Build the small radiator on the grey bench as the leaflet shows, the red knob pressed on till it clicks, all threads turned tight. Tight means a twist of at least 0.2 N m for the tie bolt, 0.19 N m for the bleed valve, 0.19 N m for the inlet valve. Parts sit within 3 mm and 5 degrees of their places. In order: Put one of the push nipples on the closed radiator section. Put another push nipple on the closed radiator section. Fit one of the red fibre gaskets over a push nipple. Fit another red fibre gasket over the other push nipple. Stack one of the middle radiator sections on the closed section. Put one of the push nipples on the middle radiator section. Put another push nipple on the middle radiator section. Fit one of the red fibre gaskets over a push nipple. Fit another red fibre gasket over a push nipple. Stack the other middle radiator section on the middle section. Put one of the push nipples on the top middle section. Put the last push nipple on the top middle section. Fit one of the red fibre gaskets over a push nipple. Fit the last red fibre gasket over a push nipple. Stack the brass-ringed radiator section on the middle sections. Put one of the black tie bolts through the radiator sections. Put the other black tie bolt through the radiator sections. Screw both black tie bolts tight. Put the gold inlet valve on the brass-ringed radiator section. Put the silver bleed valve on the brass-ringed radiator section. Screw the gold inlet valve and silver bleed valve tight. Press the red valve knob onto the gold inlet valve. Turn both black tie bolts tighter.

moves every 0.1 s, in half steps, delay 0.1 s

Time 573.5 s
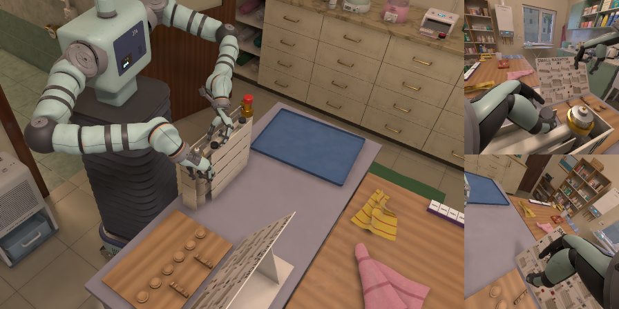C544 R487711440503599512598499478022t513516605i512564605m506537562e389665428 L494717487456567440420500560023t513485604i513436605m505463562e500679601

R534500600524506492500 L501486590517498489500
R534500600522504491500 L504490608519498488500e513452577
R532500599524506494500 L503492610522498487500
R532500599524506494500 L505492610522498487500
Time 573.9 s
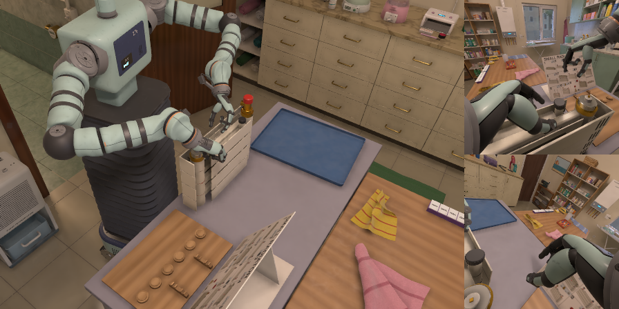C544 R495711462510595529597498474022t513516605i512564605m506537562e398672429 L495714503462576447419500558023t513485604i513436605m505463562e503671613

R534500595524506492500 L505492608522498487500
R534502595524506492500 L511494606524498487500
R534502595522504493500 L518494604524498487500
R533502597522504493500 L526492603522498487500e477448568
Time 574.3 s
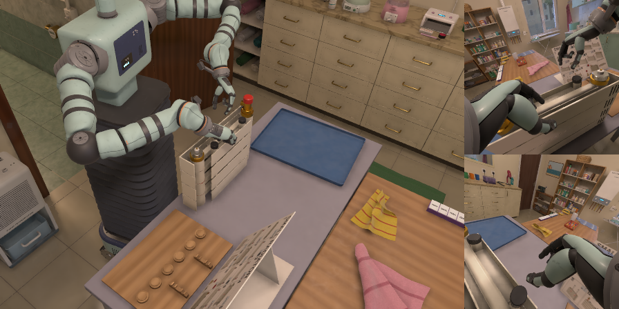C544 R503712484516588546595498469022t513516605i512564605m506537562e409681434 L498713527472587459417500556023t513485604i513436605m505463562e502661631

R533502597524506492500 L535492602523498485500
R534504595527508491500 L543492599524496485500
R532506593529508491500 L549494594524496485500
R529512585524506492500 L555492588524498485500
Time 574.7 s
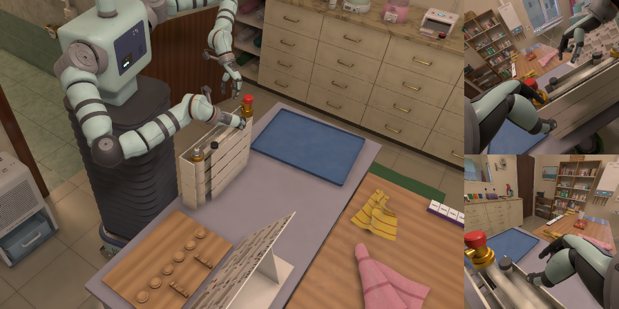C544 R512713506523577560594499465022t513516605i512564605m506537562e421692443 L506712550483595474416500554023t513485604i513436605m505463562e496651646

R524516570515504495500 L559492585524496485500
R511510540508502496500 L559492583523496485500
R502502513 L560494581522498487500
L551494572519498490500
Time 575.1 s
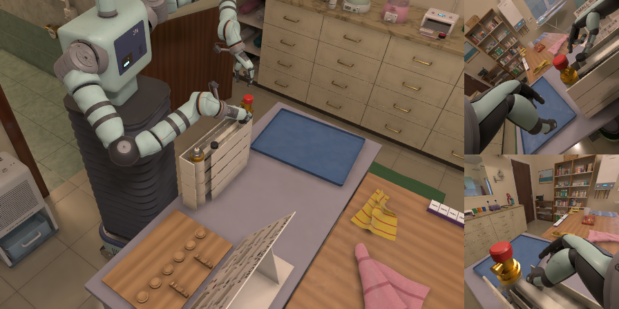C544 R518716521528567568592500462022t513516605i512564605m506537562e427701454 L520711570494599490415500552023t513485604i513436605m505463562e489646656

L541494557513498492500
L523496532
L505496508
hold
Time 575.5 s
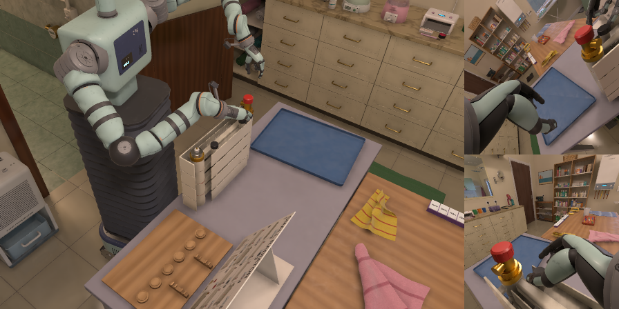C544 R518716521528567569592500462022t513516605i512564605m506537562e427702454 L530711582500600500414500551023t513485604i513436605m505463562e485644661

L496496499
hold
hold
R495498496 L497496497
L495498496
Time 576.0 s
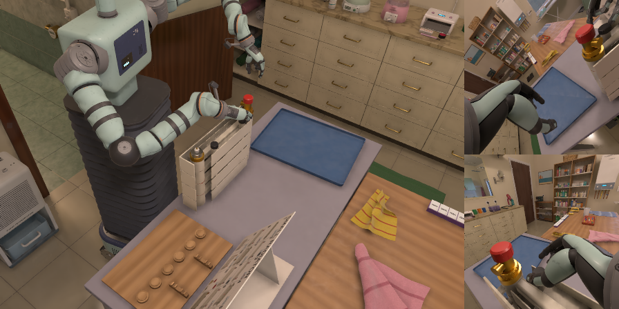C544 R518716521528567569592500462022t513516605i512564605m506537562e427702454 L530710582500600500414500551023t513485604i513436605m505463562e485644661

L495498496
hold
L498496499
hold
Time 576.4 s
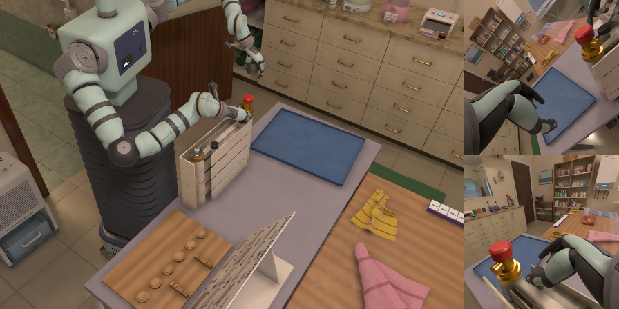C544 R518716520528567569592500462022t513516605i512564605m506537562e426702454 L530711582500600500414500551023t513485604i513436605m505463562e485644661

R496500499
R492508497
R492516497
R494516498
R496514499
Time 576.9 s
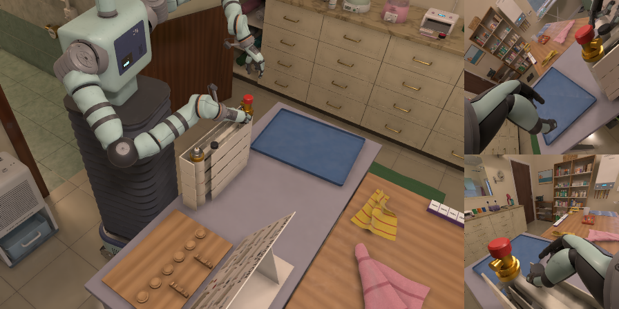C544 R517718520528567568592500462022t513516605i512564605m506537562e425703454 L530711582500600500414500551023t513485604i513436605m505463562e485644661

R498508499
R498504499
hold
hold
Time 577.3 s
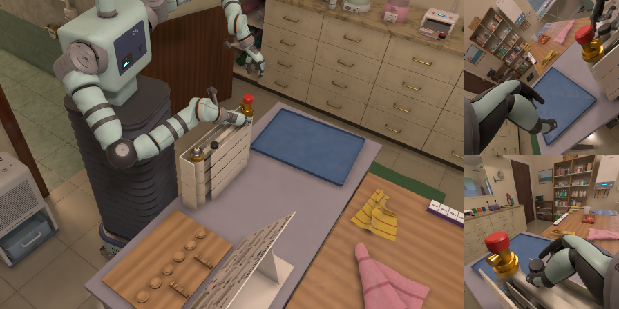C544 R517721520528567569592500462022t513516605i512564605m506537562e424704454 L530711582500600500414500551023t513485604i513436605m505463562e485644661

hold
Rt500503500i500498500
R497496501t501509498i501492499m500500499
Rt500506500i500495500m499500500
Rt500505500i500495500
Rt500498500i500497500m500500501
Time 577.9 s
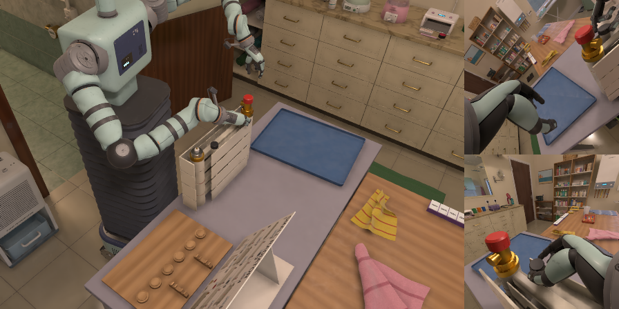C544 R517721520528567569592500462015t513520604i513558605m505537562e424704454 L530711582500600500414500551023t513485604i513436605m505463562e485644661

Ri500496500
Rt500503499i500498499
Rt501515497i502488497m500500498
Rt502525492i503479492m500500497
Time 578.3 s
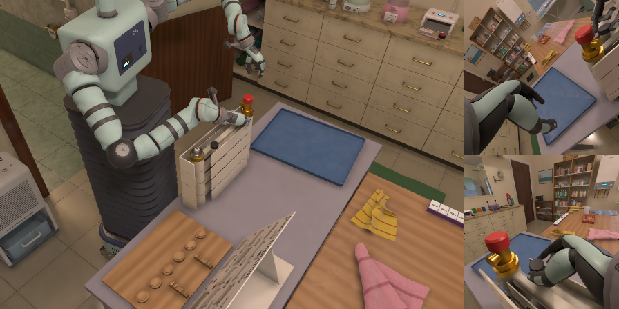C544 R517721520528567569592500462014t513520604i513556605m505537562e424704454 L530711582500600500414500551023t513485604i513436605m505463562e485644661

R496496501500502500500t503529489i504475489
R496498501500514500500m500500497
R496498501500530500500m500500497
R496496501500538500500t503527490i504475489
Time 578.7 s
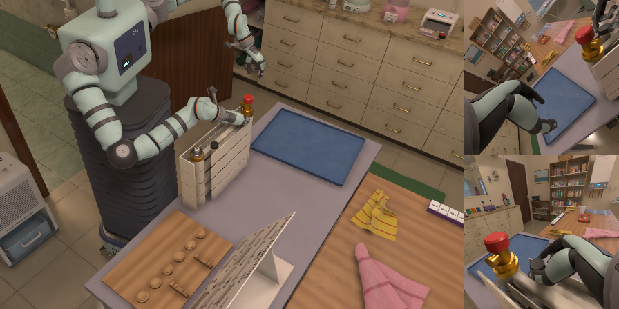C544 R517721520533567566589500455011t513523604i514555605m505537559e424706456 L530710582500600500414500551023t513485604i513436605m505463562e485644661

R496498501500538500500m500500497
R496498501499538497500
R496498501499536497500
R496498499500524500500t506526490m500500498e506518532
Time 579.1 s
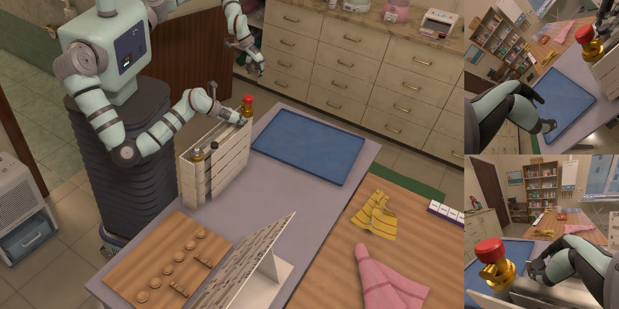C544 R517721521551567554573500432011t510523604i512556605m506537556e424715465 L530711582500600500414500551023t513485604i513436605m505463562e485644661

Le501494496
hold
Rt507526490m500501498
hold
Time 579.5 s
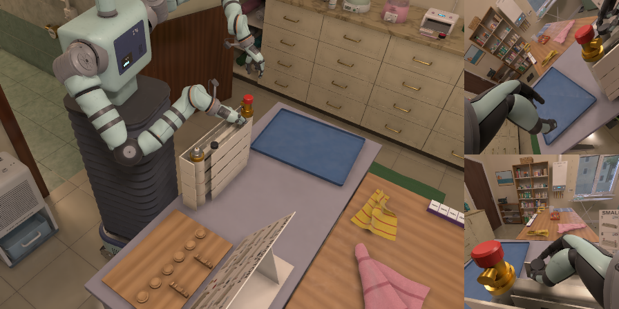C544 R517721521554567551568500427011t510523604i512556605m506537554e424717469 L530711582500600500414500551023t513485604i513436605m505463562e485644661

hold
Rt503514496i502486496
Rt499500500i500499500m500499501
Rt500499500i500501500
Rt500499500i500502500
Rt500499500i500502500
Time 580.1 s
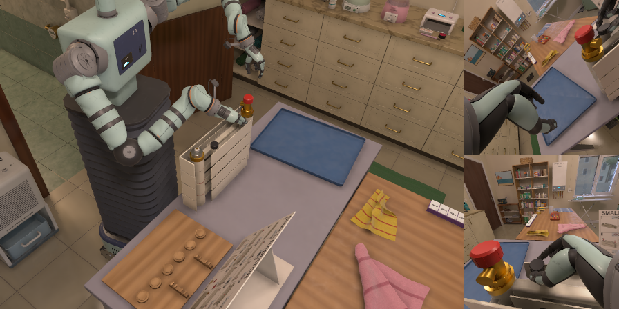C544 R517721520554567551568500427014t510520604i512557605m506537553e424717469 L530711582500600500414500551023t513485604i513436605m505463562e485644661

Rt500498500i500503500
Rt500497500
hold
Rm500500501
Rt502499500i500501500m500500504
Rm500500505
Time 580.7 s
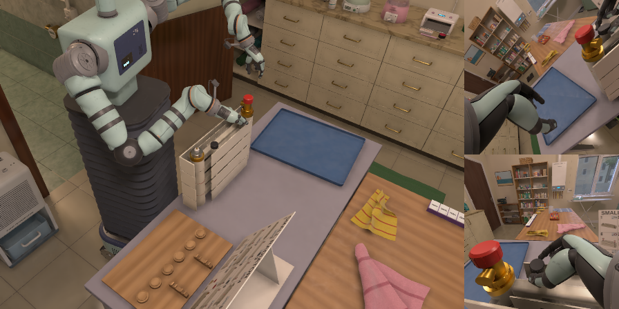C544 R517721520554567550568500427019t510517604i512560605m506537554e424717469 L530711582500600500414500551023t513485604i513436605m505463562e485644661

Rt502500500m500499506
Rm500500505
Rt501500500
hold
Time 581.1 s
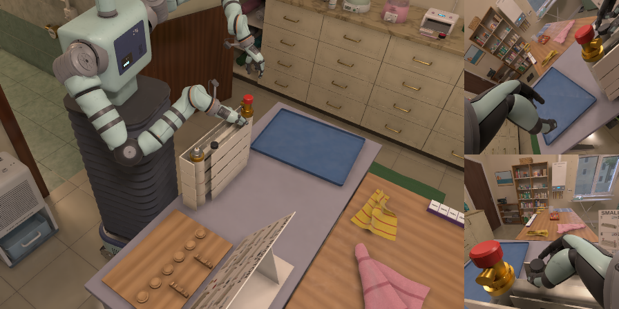C544 R517721520554567550568500427019t512517604i512561605m506536560e424717469 L530711582500600500414500551023t513485604i513436605m505463562e485644661

Rm500500501
hold
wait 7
R498488499t500498500i500503500
R498478499
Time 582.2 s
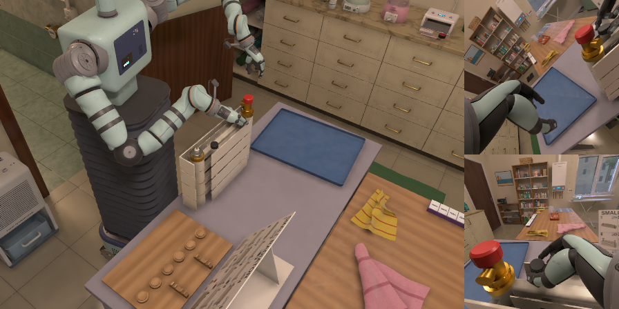C544 R517721520554567550568500427019t512517604i512561605m506536562e424717469 L530711582500600500414500551023t513485604i513436605m505463562e485644661

R496468499
R491462495t500497500i500502500
R472460464t500492500i500507500
R453456430t501492500i501507500e465488445
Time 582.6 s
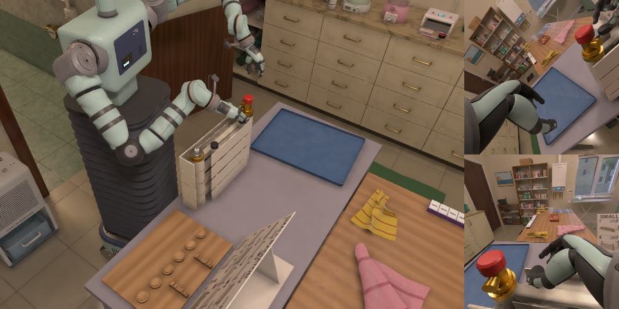C544 R516715520554567550568500427023t512515604i512564605m506536562e426716469 L530711582500600500414500551023t513485604i513436605m505463562e485644661

R443454416e453482430
R440456414i500503500e448478432
R441456415t500499500e443474435
R445456418e440468438
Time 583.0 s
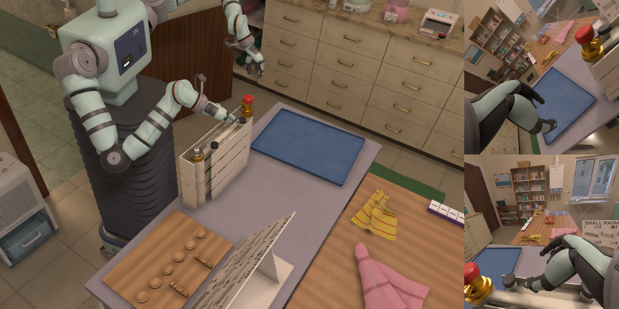C544 R505706503554567550568500427034t513507604i513571605m506536562e416713456 L530711582500600500414500551023t513485604i513436605m505463562e485644661

R449460428
R458468445
R476480468
hold
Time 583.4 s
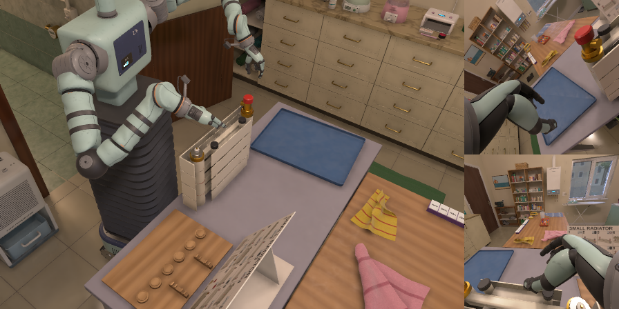C544 R494697488554567550568500427034t513507604i512572605m506536562e403706444 L530710582500600500414500551023t513485604i513436605m505463562e485644661

hold
hold
hold
hold
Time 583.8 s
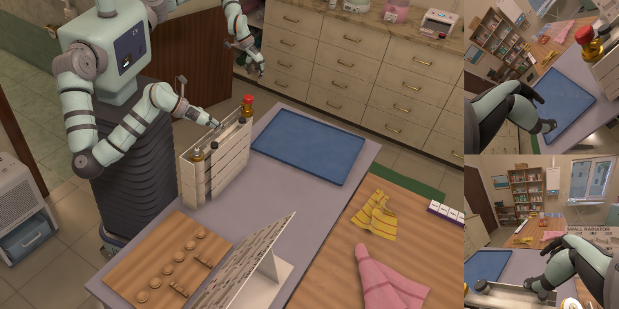C544 R494697486554567550568500427034t513507604i512572605m506536562e402705443 L530711582500600500414500551023t513485604i513436605m505463562e485644661

R497498501
hold
hold
hold
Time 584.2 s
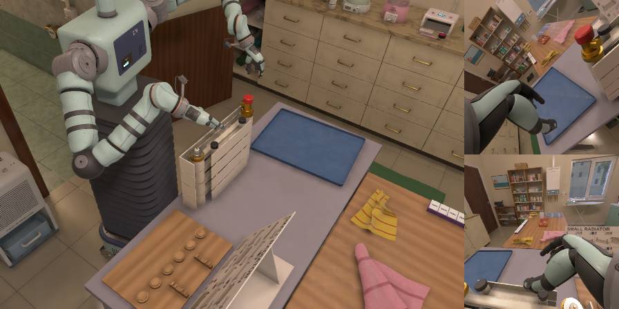C544 R494697487554567550568500427034t513507604i512572605m506536562e402706443 L530710582500600500414500551023t513485604i513436605m505463562e485644661

hold
hold
hold
hold
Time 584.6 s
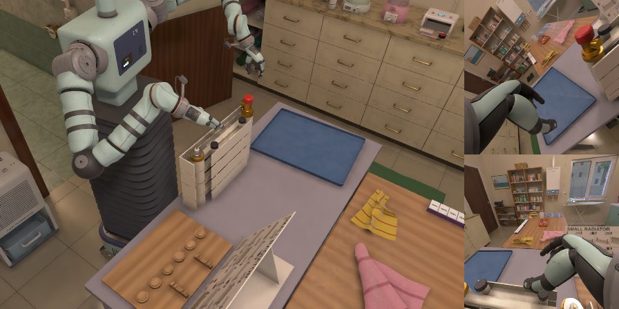C544 R494697487554567550568500427034t513507604i512572605m506536562e402706443 L530710582500600500414500551023t513485604i513436605m505463562e485644661

done
